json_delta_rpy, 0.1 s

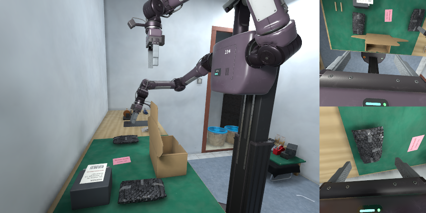R 585 -317 155, 36 19 -91, -8 98 17, 110. L 509 58 507, 0 0 -100, 0 -100 0, 110. Base. Camera 610 672 442, -21 -96 -18, -98 21 3

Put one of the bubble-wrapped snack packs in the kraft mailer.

{"right": {"position": {"x": 9.2, "y": 4.3, "z": -16.2}, "rotation": {"roll": -2.8, "pitch": 2.4, "yaw": 0.0}}, "left": {"position": {"x": 0.3, "y": -0.1, "z": -0.1}}}
